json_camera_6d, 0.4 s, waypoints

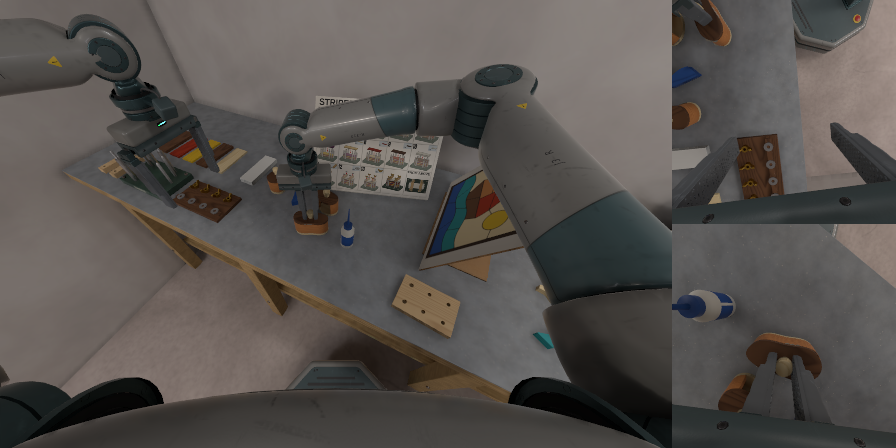R -76 -29 666, 0 62 79, -100 2 -1, 20. L -340 -96 532, 0 62 78, -40 72 -57, 125. Base. Head 0 52. Camera 579, 0 -62 -79
{"right": {"position": [-0.076, -0.029, 0.666], "rotation": [0.022, 0.786, -0.618, -1.000, 0.019, -0.010], "gripper": 0.020}, "left": {"position": [-0.340, -0.096, 0.532], "rotation": [0.917, 0.314, -0.247, -0.400, 0.717, -0.570], "gripper": 0.125}, "base": [0.000, 0.000, 0.000], "head": [0.000, 0.902]}

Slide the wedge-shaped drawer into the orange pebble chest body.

{"right": {"position": [-0.076, -0.035, 0.658], "rotation": [0.021, 0.787, -0.617, -1.000, 0.019, -0.010], "gripper": 0.000}, "left": {"position": [-0.340, -0.096, 0.533], "rotation": [0.917, 0.314, -0.247, -0.400, 0.717, -0.571], "gripper": 0.125}, "base": [0.000, 0.000, 0.000], "head": [-0.001, 0.901]}
